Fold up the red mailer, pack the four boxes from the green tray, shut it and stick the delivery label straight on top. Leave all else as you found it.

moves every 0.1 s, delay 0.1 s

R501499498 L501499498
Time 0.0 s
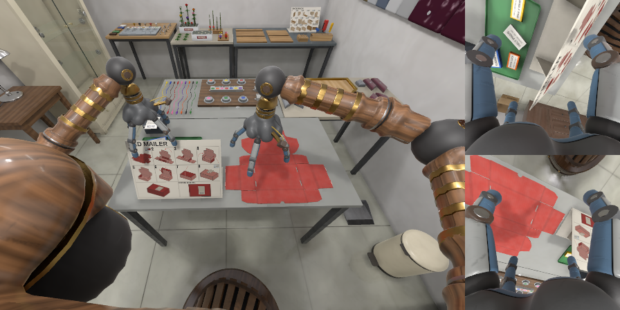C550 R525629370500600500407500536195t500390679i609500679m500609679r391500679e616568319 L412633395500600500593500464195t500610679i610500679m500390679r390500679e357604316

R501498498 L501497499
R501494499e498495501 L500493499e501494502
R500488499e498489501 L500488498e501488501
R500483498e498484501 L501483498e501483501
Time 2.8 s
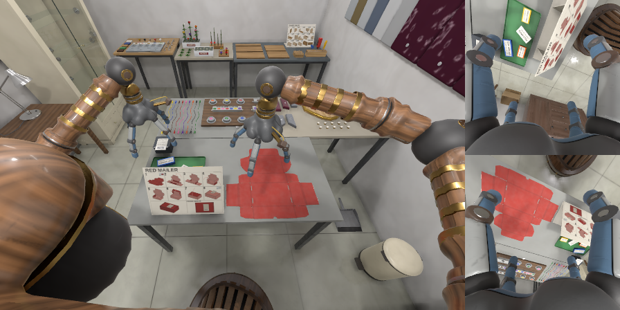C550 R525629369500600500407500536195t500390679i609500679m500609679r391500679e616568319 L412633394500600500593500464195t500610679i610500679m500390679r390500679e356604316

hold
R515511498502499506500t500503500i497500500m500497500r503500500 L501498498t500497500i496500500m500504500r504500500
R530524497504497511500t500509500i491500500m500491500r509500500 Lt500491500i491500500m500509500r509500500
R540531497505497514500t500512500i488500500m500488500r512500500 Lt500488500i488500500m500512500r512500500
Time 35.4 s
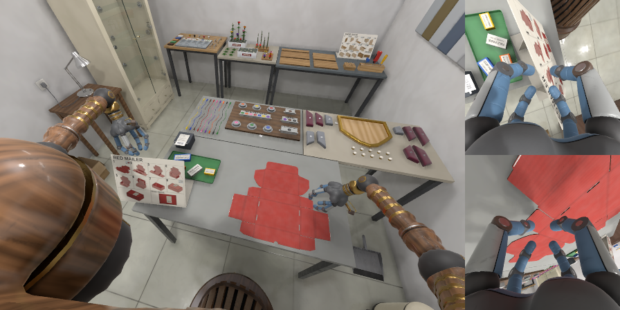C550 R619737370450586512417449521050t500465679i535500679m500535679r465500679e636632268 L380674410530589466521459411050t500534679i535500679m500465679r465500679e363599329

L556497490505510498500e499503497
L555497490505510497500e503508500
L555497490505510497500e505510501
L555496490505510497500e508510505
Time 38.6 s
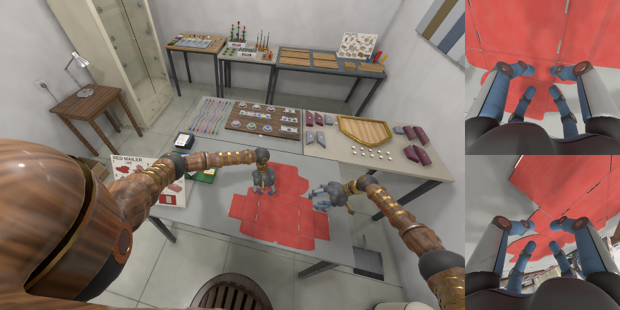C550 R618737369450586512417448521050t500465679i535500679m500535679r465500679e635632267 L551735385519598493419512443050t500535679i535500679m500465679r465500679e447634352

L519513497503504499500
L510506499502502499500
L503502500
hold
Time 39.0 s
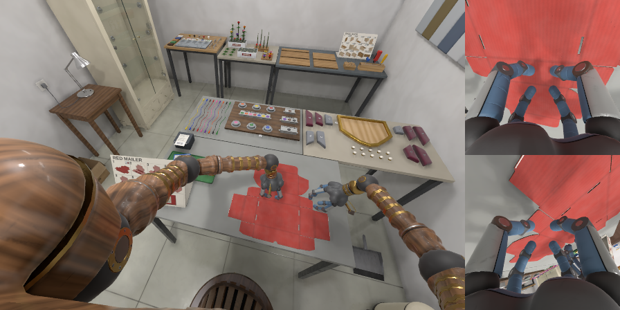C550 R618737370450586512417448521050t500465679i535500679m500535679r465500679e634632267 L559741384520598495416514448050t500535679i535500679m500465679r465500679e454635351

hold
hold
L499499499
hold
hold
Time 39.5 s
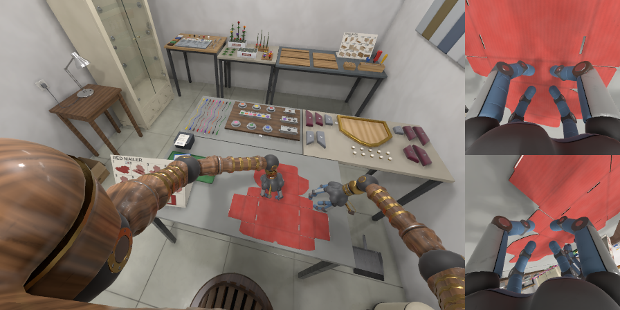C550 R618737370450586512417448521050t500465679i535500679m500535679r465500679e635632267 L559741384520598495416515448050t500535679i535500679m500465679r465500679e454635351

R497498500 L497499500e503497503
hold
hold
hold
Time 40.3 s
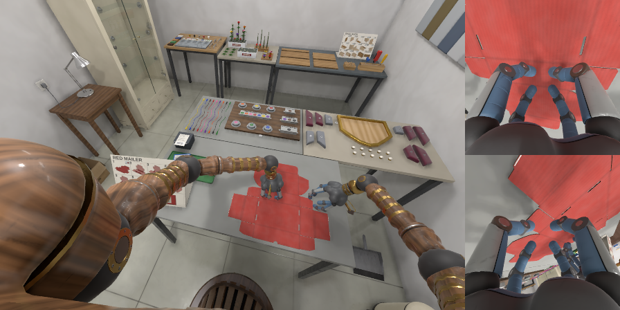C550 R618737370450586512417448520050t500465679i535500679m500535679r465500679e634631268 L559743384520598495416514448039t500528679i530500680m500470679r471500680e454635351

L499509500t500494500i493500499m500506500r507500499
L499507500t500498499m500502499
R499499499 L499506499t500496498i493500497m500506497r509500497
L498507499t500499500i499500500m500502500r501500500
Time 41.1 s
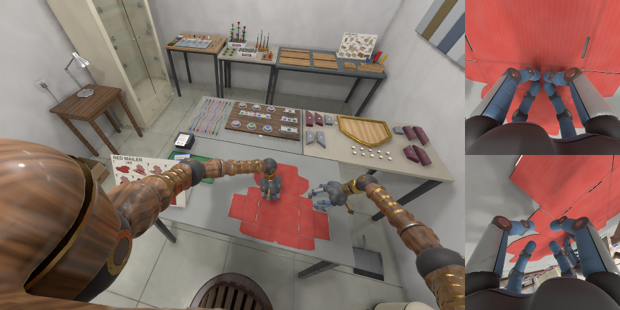C550 R619737371450586512417448520050t500465679i535500679m500535679r465500679e634632270 L559749386520598495416514448016t500516676i519500679m500480679r483499677e458637350

L499510499t500506504r495501503
Lt500507504
Lt500508505r493502504
Lt500509505
Lt500510506r492502505
Lt500511506r491502505
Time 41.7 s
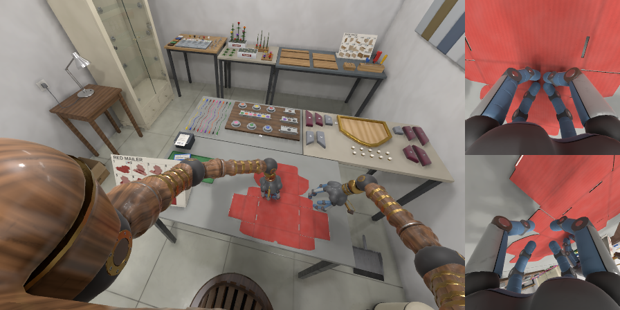C550 R619737371450586512417448520050t500465679i535500679m500535679r465500679e634632271 L559749386519598495416514448016t500516677i519500679m500480679r484500677e459637350

Lt500512507
R499499501 Lt500513507r490502505
Lr489502505
Lt500514507r488502505
Lt500515507r488502506
Lr488502506
R498507500 Lt500516507r487501506
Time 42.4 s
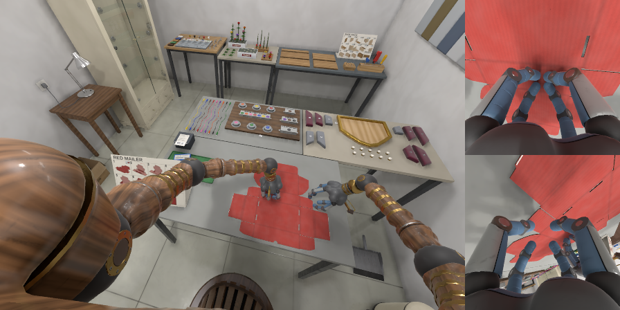C550 R619737372450586512417448520050t500465679i535500679m500535679r465500679e634631271 L559748386519598495416514448017t500516677i519500679m500480679r483500678e459637350

R496522500 Lt500516507
R494525500 Lt500517507r486501506
R494514501 Lr485500506
R495503501 Lt500518508
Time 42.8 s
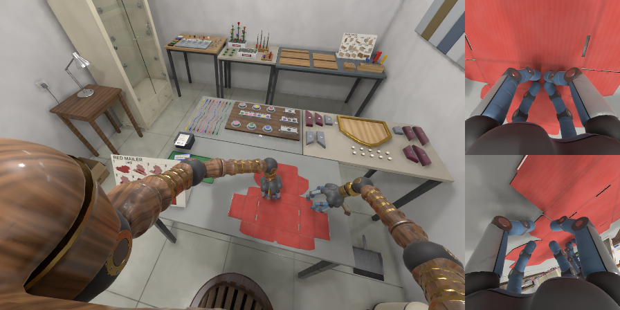C550 R617745372449585512417448520050t500465679i535500679m500535679r465500679e628634276 L559748386519598495416514448018t500517678i519500679m500480679r483501678e459637350

R494500500 Lr484500506
R493500500 Lt500518508r484499506
R494500501 Lt500519508r484499506
R495498501
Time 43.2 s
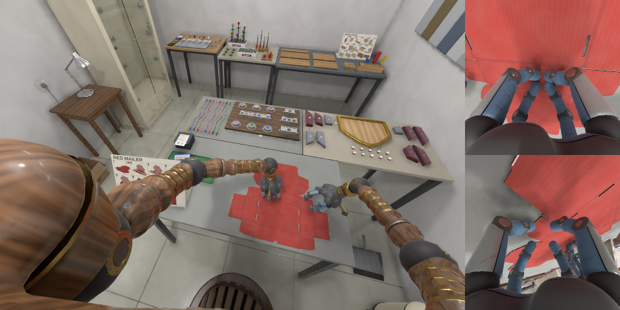C550 R615746372450586512417448520049t500466678i535500679m500535679r465500679e628635275 L559748386519598495416514448018t500518678i519500679m500480679r481501678e459637350

R496495501t500498501 Lr484498507
R497493501501499501500
R498490500501499503500
R498487500501500505500
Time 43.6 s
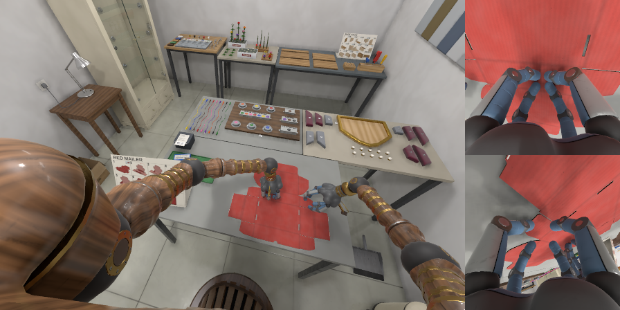C550 R614744373449585513417448519052t500463680i535500679m500535679r465500679e629634274 L559748386519598495416514448018t500518678i519500679m500480679r481501678e459637350

R497486500502500507500t500502499e501497503 Lr484497507
R495484500502500508500t500503499 Lr483497507
R492482501502500508500t500505498
R488482502502500508500t500506498
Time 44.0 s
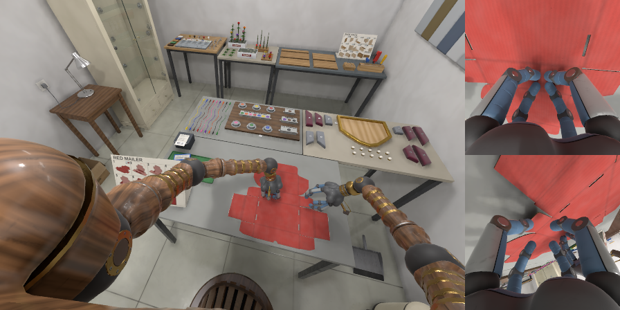C550 R614737373441580515423439519054t500461680i535500679m500535679r465500679e631634272 L559748386519598495416514448018t500518678i519500679m500480679r481501678e458637350

R483483503502500508500t500506498 Lr483496507
R479485504502499508500t500506499
R476489505502499508500 Lt500519507r482496507
R474493506501500508500t500498501 Lr482495507
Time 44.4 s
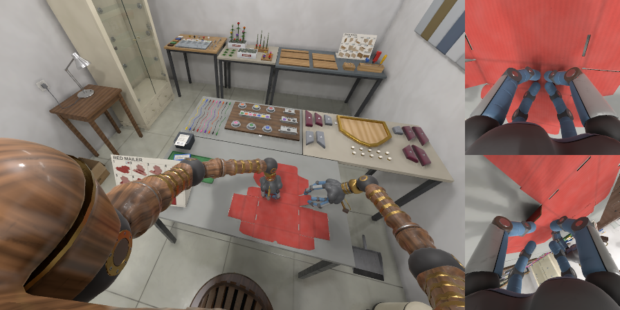C550 R608729375434573517429432516044t500471676i535500679m500535679r465500679e630635271 L559748387519598495416514448018t500518678i519500679m500480679r481501678e458637350

R473496506501500506500t500494502e492504506
R472500506501500504500t500492503e492504505 Lr482495508
R472503506t500490504e490505506 Lr481495508
R472509505t500489505e488506507 Lr481494508
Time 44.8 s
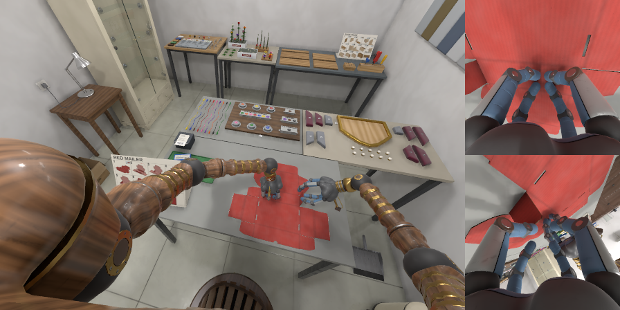C550 R597727377429568517434426516042t500473675i535500679m500535679r465500679e628637272 L560748386520598495416514448019t500518678i519500679m500480679r481501678e459637350

R474515505500500498500t500488505
R476520504499500496500t500486506
R478520505499500495500 Lr480494508
R483520504499500495500 Lr480493508
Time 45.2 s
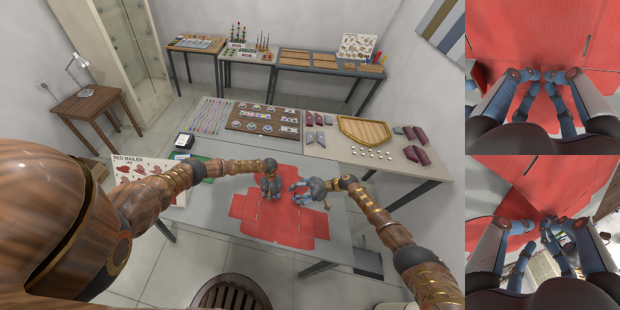C550 R587732379430570517432428516053t500462680i535500679m500535679r465500679e624639274 L560748386520598495416514447019t500519678i519500679m500480679r481501678e459637350

R487520503499500496500t500499500
R490516502499501497500t500501499 Lt500518508
R494510501500501498500t500502499 Lr479492508
R502496498501500501500t500501500
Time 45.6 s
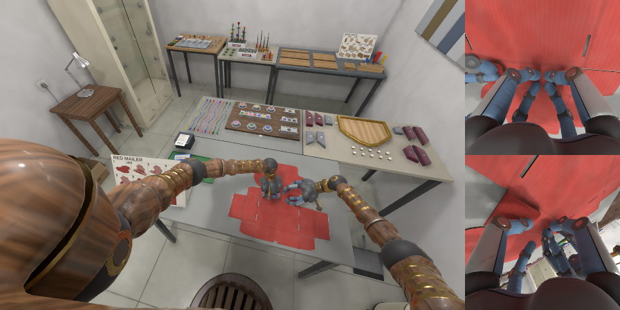C550 R582741381435574516428433518052t500463679i535500679m500535679r465500679e619641277 L560748386520598495416514447019t500518678i519500679m500480679r481501678e459637350

R513477495501500504500e514494492
R526463494501500504500e524489487 Lr479493509
R535461491t500501499e525487486
R539469487t500502499e522489485
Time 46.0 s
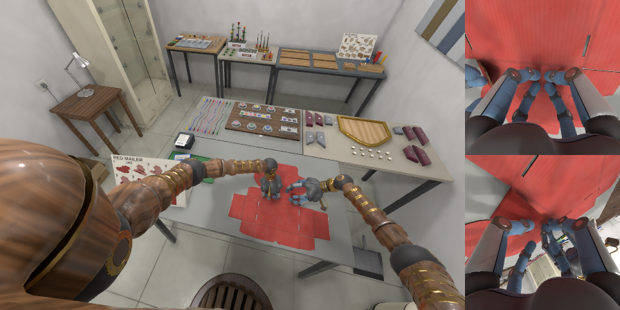C550 R590731379432572517430430517052t500463680i535500679m500535679r465500679e628637270 L560748386520598495416514447019t500518678i519500679m500480679r481500678e459637350

R541479481499500499500e521490484 Lr478492508
R539493474499500497500e518494480 L497505493t500518507
R535506467499499495500e514498476 L495493485
R532514463498499493500e512500474 L492488472t500514505r481496506e477504499
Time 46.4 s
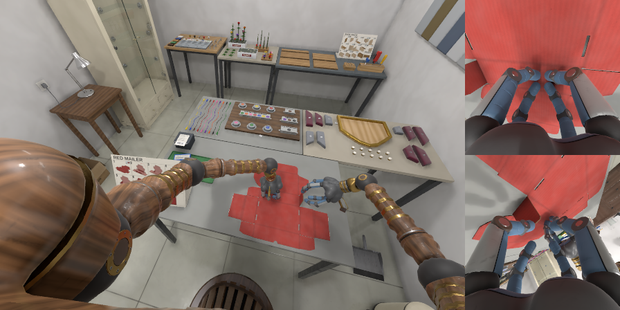C550 R607725369435574517428433517050t500465679i535500679m500535679r465500679e636635259 L559747384520598495416514448026t500525681i519500679m500480679r474495682e455637350

R531515461498500493500e511500474 L488492458t500504501r492498502e472508494
R531514460498500493500 L486497450t500489496r511505496e474512489
R531514460498500492500 L486500449t500486495r518507494e478513486
R528514464498500493500 L490506460t500488495r517507494e488511487
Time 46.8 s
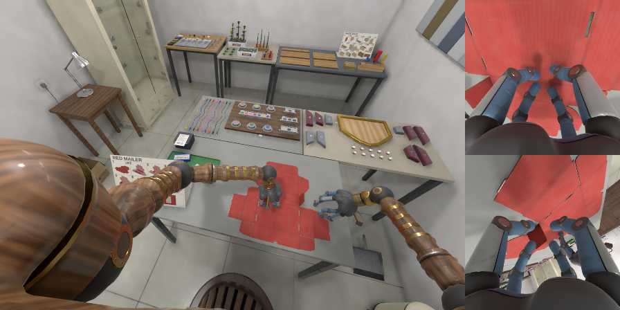C550 R622731351443581515421441519050t500465679i535500679m500535679r465500679e641635244 L554744366520598496416515448029t500529683i519500679m500480679r467495684e442642345

R523513472498499494500 L494515480e500508491
R516510481498499496500 L497518494r504501498e506505495
R509505489498500498500 L499512499
R503502495 L499510499
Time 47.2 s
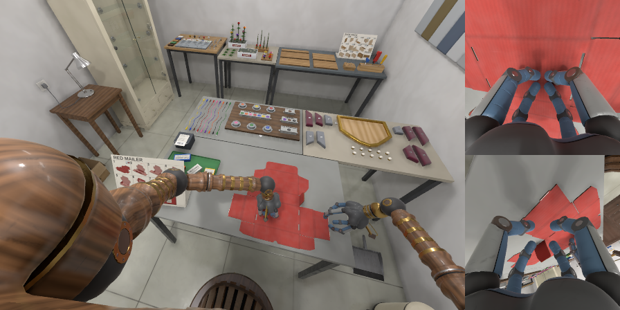C550 R632737341449585513417448520050t500465679i535500679m500535679r465500679e643635239 L552749359520598495416515448018t500518677i520500679m500480679r482498678e442645344

R500501499500500499500 Lt500502502r498502501
R499500500 L500509500t500504503r497503502
Lr496504502
Lt500505504r496504503
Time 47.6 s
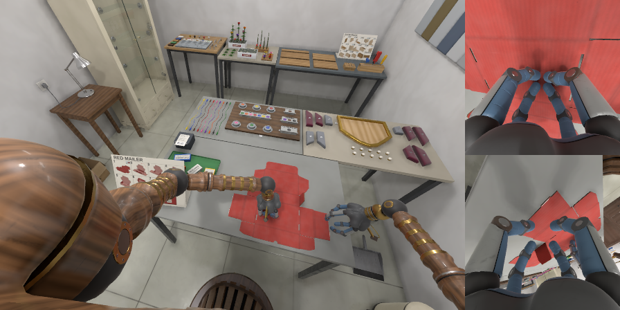C550 R633737340450586513417448520050t500465679i535500679m500535679r465500679e643635239 L552749358519598495416514448017t500517677i520500679m500480679r483498677e442645344

R498508500 Lt500506504r495505503
R496523501 Lt500507505
R494525501 Lr494505503
R495514501 Lt500508505r494505503
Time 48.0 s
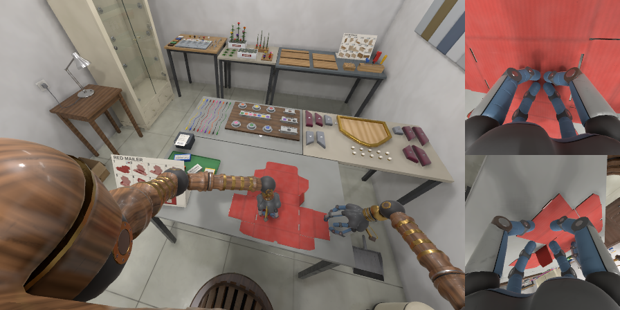C550 R632744341450585513417448520050t500465679i535500679m500535679r465500679e640638242 L552749359519598495416513448017t500517677i520500679m500480679r483499678e443644344

R495504501 L500510500r493504503
R495500501 Lt500509505r493504503
R494500501 Lt500510505
R494500501 Lr492504504
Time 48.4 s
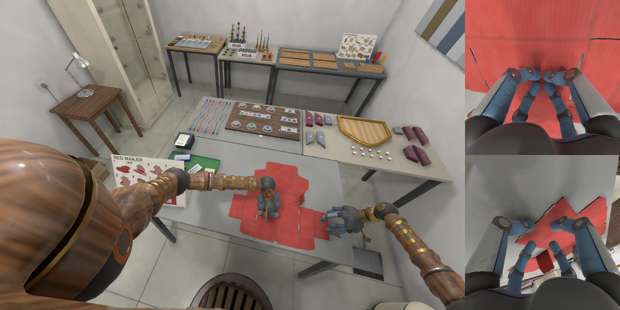C550 R630746341450586513417448520049t500466679i535500679m500535679r465500679e639639242 L552749359519598495416513448017t500517678i520500679m500480679r482500678e443644344

R495498501 Lt500511505r492503504
R496496501t500499501
R497493500500500501500 Lt500511505r491503504
R498491500500500502500 Lt500511506r491502504
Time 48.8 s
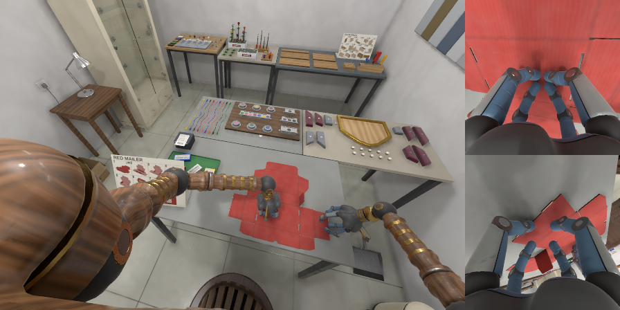C550 R628745341450586513417449520050t500465679i535500679m500535679r465500679e639639242 L553749359519598495416513448018t500518678i520500679m500480679r482501678e443644344

R499490500501500504500t500501499 Lt500512506
R498489500502499505500 Lr490501505
R497488500501500506500 Lt500513506
R497487501501500507500e502498504 Lr490501505
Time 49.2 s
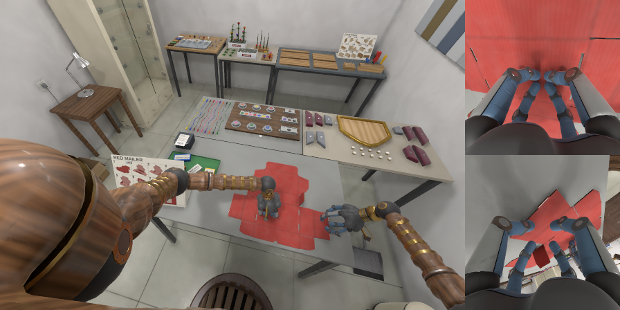C550 R627740341445582514420443519050t500465679i535500679m500535679r465500679e640639241 L553749359519598495416513448018t500518678i520500679m500480679r482501678e443644344

R496487501502500507500e502498503 Lr489501505
R493486502502500506500 Lt500514506r489500505
R490485502501500506500
R487486502501500506500 Lr488499505
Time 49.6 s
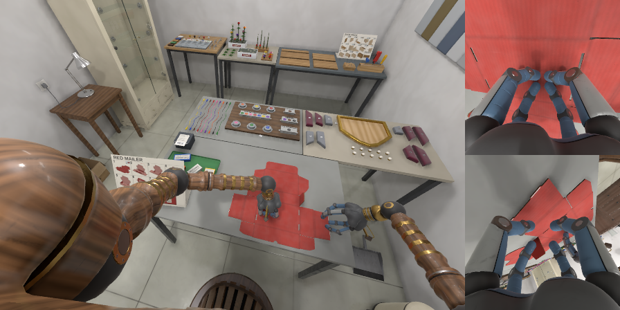C550 R625734342437576516426435517050t500465679i535500679m500535679r465500679e640639240 L552748359519598495416514448019t500518678i520500679m500480679r482502678e442644344

R486488503501500506500 Lt500514507
R483489504501500506500 Lt500515507
R481492505501500505500 Lr487498505
R480495505501500504500
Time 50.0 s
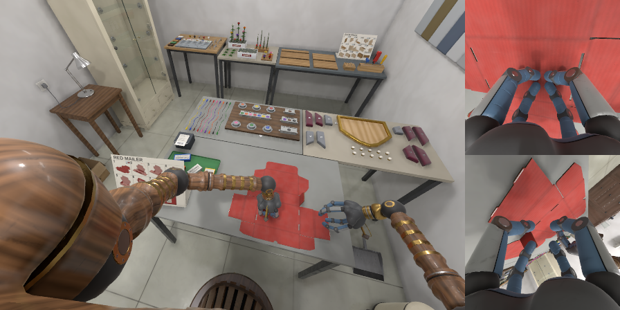C550 R618729344431570517432429517050t500465679i535500679m500535679r465500679e638641239 L553748359519598495416514448018t500518678i520500679m500480679r482502678e443644344

R480497504e496503502
R480500504501500501500e497502502 Lr487498506
R482503504501500501500e495504504 Lt500516507r487497506
R483505503e494506505
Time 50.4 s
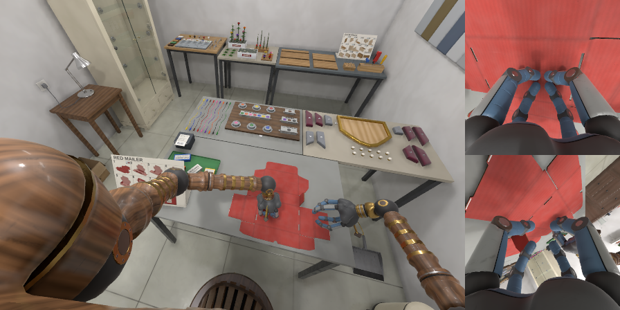C550 R610729346429568518434426516050t500465679i535500679m500535679r465500679e636642240 L553749359519598495416514448019t500518678i520500679m500480679r481501678e443644344

R494497501500500499500e501500501
R512481497499500496500
R520473488498500493500 L498504494r486496506
R513476476497500490500 L496491486
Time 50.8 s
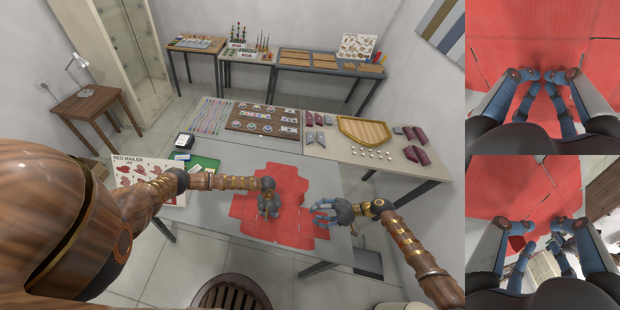C550 R611724345431571517431429516050t500465679i535500679m500535679r465500679e640640235 L553748358519598495416514448019t500519679i520500679m500480679r481501679e442644344

R500488466497500489500 L492487473t500514505
R489503460498500490500e503497463 L489491459t500502500r501500499e482507490
R483517460498499492500e497502469 L487497451t500490496r510502496e483509487
R484527463498499494500e493506476 L487501450t500488495r511502495e486511485
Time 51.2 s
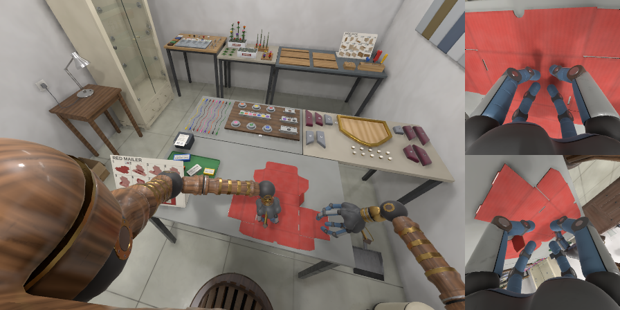C550 R610723329443581515421442519050t500465679i535500679m500535679r465500679e641638217 L549744344520598495416515448032t500532684i520500679m500480679r470498683e433648338

R487530471498500495500 L490507462t500491496e492509487
R491527480498500496500 L495516481t500495498
R494520487499499497500 L498517494
R496512492 L498512499
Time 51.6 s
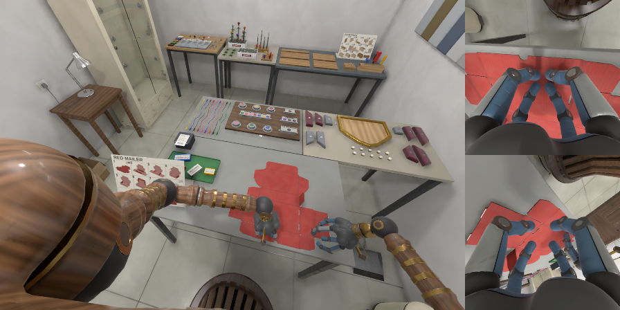C550 R606735319449585513417448520050t500465679i535500679m500535679r465500679e638641211 L546749331520598495416515448018t500518678i520500679m500480679r480499678e432651335

R498505496 L499510500t500502501r500502501
R499502498 Lt500504502r499503502
L500509501t500505503r498504502
Lt500506504r496504503
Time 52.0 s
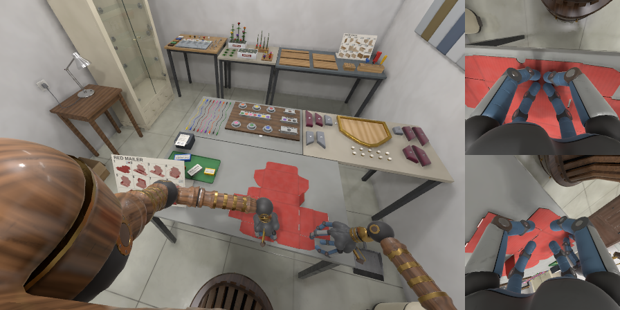C550 R606737317450586513417448520050t500465679i535500679m500535679r465500679e638642211 L546749331519598495416514448016t500516676i520500679m500480679r483498677e432651335

Lt500507504r495504503
R506499506 L501502505t500507505r495505503
R518499516 L503490513t500508505r494505504
R527499524 L505485528t500507504r494503503
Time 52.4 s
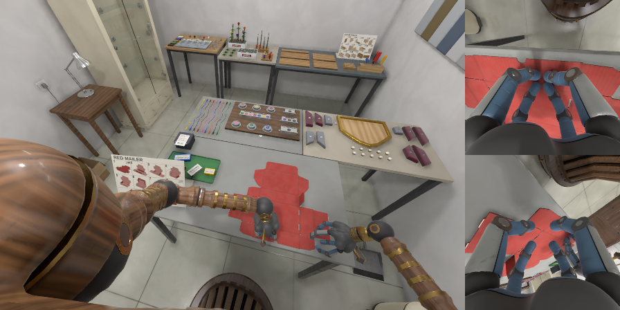C550 R607737318450586512417448520050t500465679i535500679m500535679r465500679e638641212 L546748332519598495416514448018t500518678i520500679m500480679r482501678e433651335

R531499528 L509489541t500501500r500499500
R532499529 L510497547t500497498r502497498e516487517
R533499528 L510501547t500496498e519487517
R530499525 L508505537e517492510
